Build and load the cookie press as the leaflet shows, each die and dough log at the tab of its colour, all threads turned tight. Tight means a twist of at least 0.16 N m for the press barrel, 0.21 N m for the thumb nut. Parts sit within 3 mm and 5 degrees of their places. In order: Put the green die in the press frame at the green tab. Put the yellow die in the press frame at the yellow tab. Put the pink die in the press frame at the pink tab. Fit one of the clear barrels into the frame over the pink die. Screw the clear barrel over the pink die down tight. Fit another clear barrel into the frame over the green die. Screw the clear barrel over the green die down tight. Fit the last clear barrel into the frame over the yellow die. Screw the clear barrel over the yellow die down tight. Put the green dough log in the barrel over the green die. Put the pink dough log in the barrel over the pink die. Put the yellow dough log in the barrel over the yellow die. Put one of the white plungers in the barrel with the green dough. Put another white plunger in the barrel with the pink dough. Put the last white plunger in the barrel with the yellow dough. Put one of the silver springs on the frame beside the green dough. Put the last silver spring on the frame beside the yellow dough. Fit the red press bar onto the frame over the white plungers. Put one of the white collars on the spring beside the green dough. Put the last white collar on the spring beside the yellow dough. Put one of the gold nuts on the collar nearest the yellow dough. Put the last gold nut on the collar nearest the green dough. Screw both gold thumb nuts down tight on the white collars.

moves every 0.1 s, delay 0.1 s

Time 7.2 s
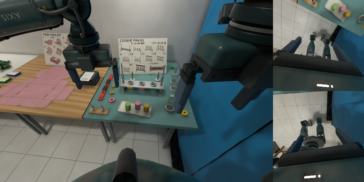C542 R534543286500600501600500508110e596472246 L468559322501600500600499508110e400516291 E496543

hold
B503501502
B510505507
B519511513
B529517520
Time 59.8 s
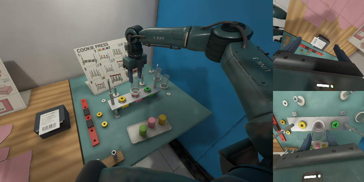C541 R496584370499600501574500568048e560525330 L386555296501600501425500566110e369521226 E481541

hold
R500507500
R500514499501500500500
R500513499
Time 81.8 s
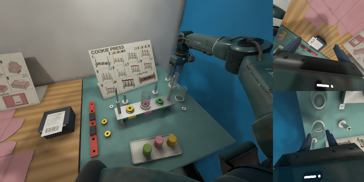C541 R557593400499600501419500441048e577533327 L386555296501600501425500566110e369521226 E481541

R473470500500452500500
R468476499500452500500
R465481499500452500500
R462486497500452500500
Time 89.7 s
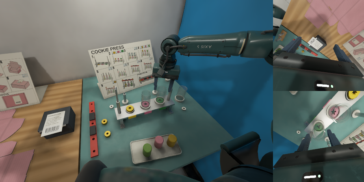C541 R529589357500600501401500512058e593523317 L386555296501600501425500566110e369521226 E481541

R500500500500447500500
R500500500500448500500e500500500
R500500500500447500500
R500500500500447500500
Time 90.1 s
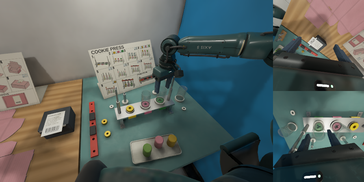C541 R529589357500600501422501437058e593524318 L386555296501600501425500566110e369521226 E481541

R500500500500447500500
R500500500500447500500
R500500500500447500500e502501499
R500500500499448500500
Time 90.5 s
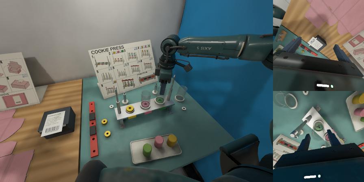C541 R529589357500600502492502400058e594526318 L386555296501600501425500566110e369521226 E481541

R500500500499447500500
R500500500500459500500
R500500500500480500500
hold
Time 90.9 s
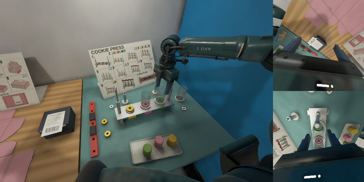C541 R529589357500600501555501416058e594527318 L386555296501600501425500566110e369521226 E481541

hold
hold
R500500500500500500483
hold
hold
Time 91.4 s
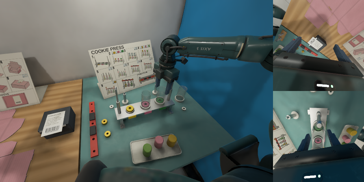C541 R529589357500600501556501417054e594527318 L386555296501600501425500566110e369521226 E481541

hold
hold
hold
R500500500500514500500e500495499
R500500500500537500490
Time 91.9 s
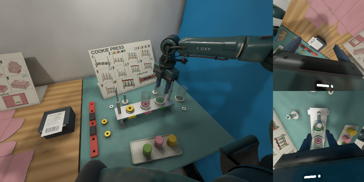C541 R529589357500600501554501416048e594527318 L386555296501600501425500566110e369521226 E481541

R500500500500553500500
R500500500500557500500
R500500500501558500500
R500500500501559500500e500495499
